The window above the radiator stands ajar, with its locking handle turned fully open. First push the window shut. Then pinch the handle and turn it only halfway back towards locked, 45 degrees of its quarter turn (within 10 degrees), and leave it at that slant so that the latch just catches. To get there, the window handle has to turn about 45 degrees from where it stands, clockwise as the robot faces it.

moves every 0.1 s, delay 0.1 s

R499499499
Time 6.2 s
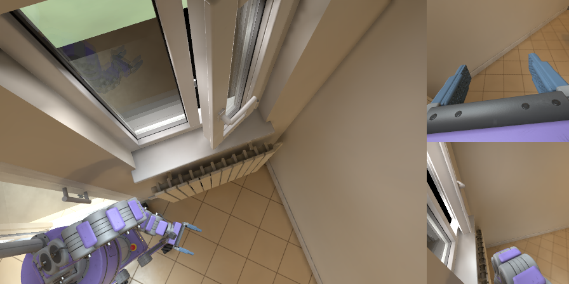C575 R472842218586537464467484407094e417760249

B502498500
B505492500
B511484500
B516476500
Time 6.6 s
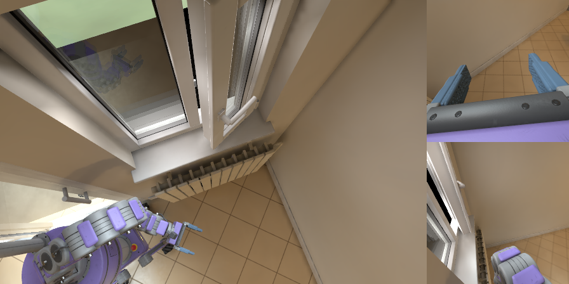C575 R474842218586537464467484407094e419760248

B521469500
B526463500
B531458500
R501499499 B534454501
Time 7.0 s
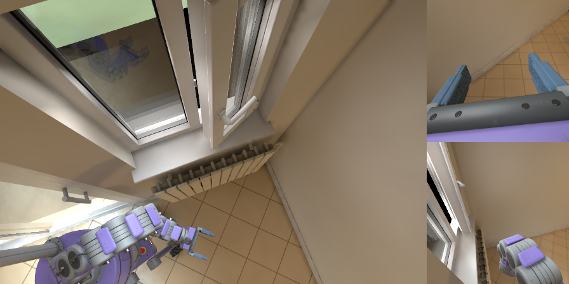C575 R491842211586537464467484407094e434760242

B536450501
B537447500
B539445500
B540444500
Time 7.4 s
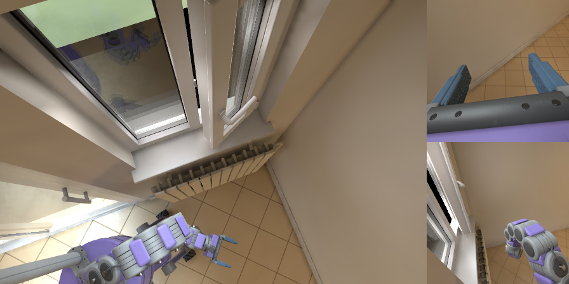C575 R518842203586537464468484407094e460760235

B540444500
B538446500
B537449500
B534453500
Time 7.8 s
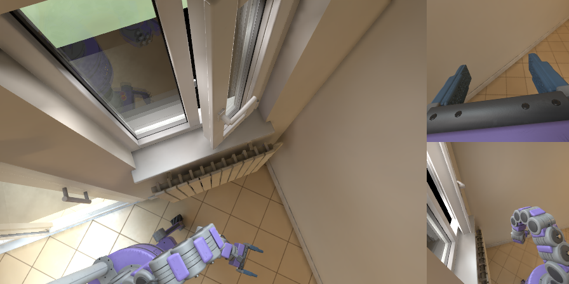C575 R546842194586537464468484407094e488760226

B530457500
B526463500
B522469500
B518476500
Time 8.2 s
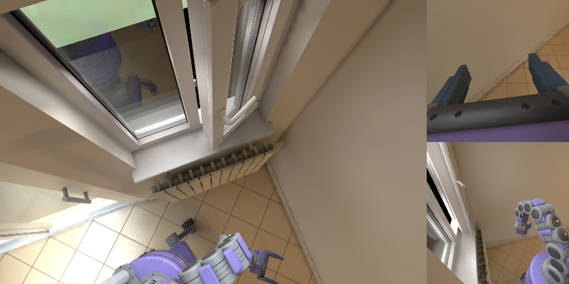C575 R567842186586537464468485407094e510760219

B512483500
B506491500
hold
hold
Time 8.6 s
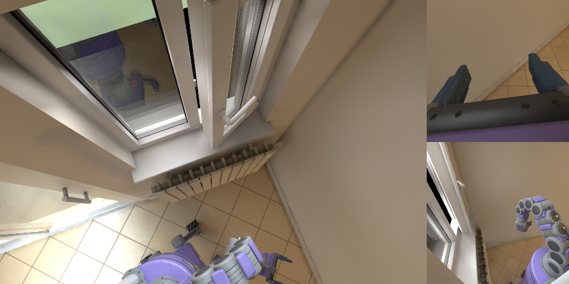C575 R575842184586537464468485407094e519760216

hold
hold
hold
R501490508503497503500
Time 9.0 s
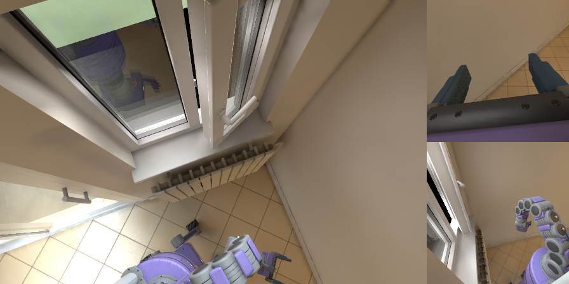C575 R574842185586537464468484407094e519760216

R501480519507493506500
R501473527510491508500
R502470531511489510500
R501469532511488511500
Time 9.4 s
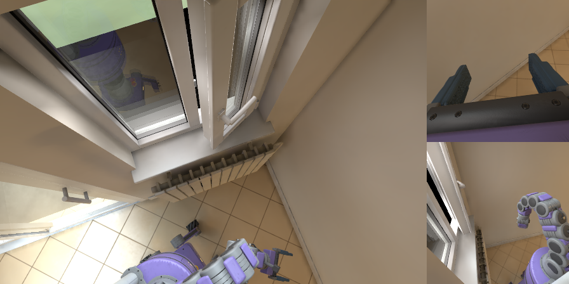C575 R575834194585548478479492403094e514747214

R499468532511488510500
R498468533512489510500
R497468533512488511500
R495467533512488511500
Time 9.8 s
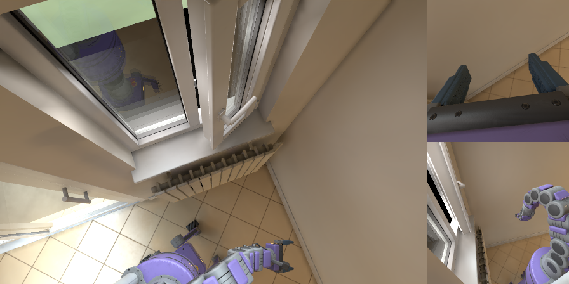C575 R575820208578562501496507400094e507726206

R494467533512488511500e499467457
R492468532511488511500e503474453
R492466532512487511500e502478459
R491466532513487511500e501482470
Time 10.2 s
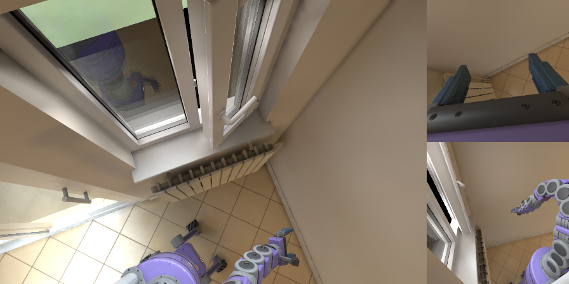C575 R572807223565572524510524403094e505712189

R489467532512488511500
R489465532512488510500e499484490
R488464533513488510500
R487464533513487510500
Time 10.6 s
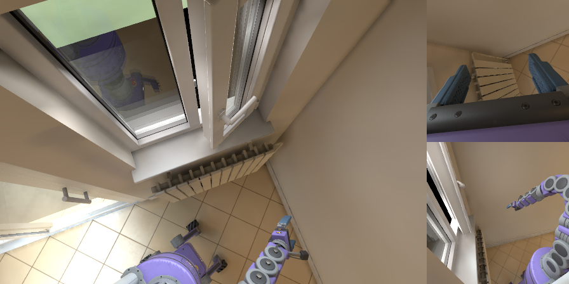C575 R568792236548574547521542412094e503703182

R485465531512487510500
R484464530513488511500
R483462531513488511500
R482464531512488511500
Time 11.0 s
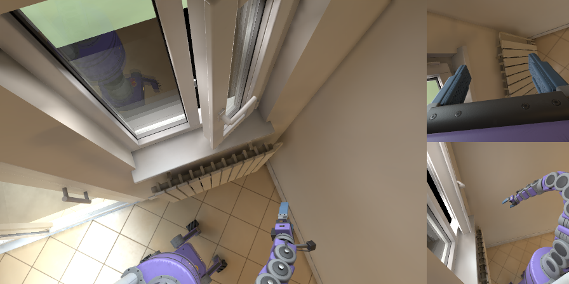C575 R562777250527570566527560425094e503698182

R481464530512488510500e513499497
R479464529513488511500e515502496
R479463528513488511500
R478463529513488511500
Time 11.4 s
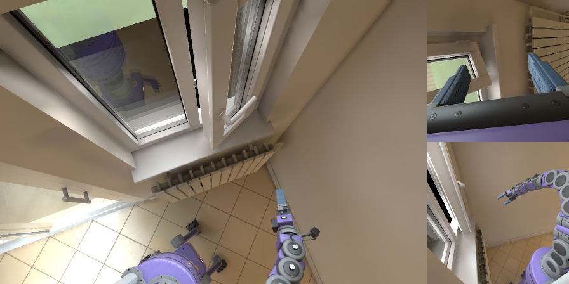C575 R554762263504560580528576441094e507696182

R478462529513488510500
R477462527512488510500
R475461527513488511500
R474462526513488511500
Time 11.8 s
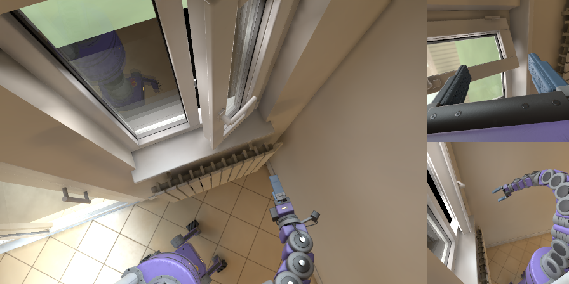C575 R544746275482545588525588460094e511697185

R474462526513488511500
R473461526512488511500
R472462525512488511500
R472462524512488511500
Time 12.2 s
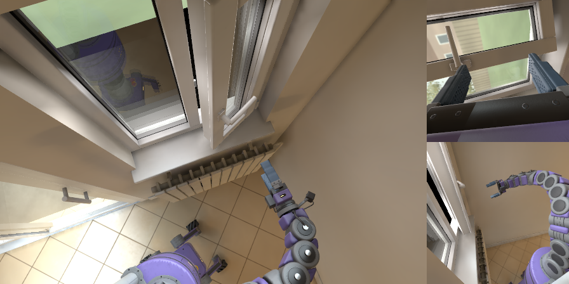C575 R533730287461525589515597480094e515699190

R472462523512488510500
R475466521511490509500
R478472516510492508500
R487483509506495505500
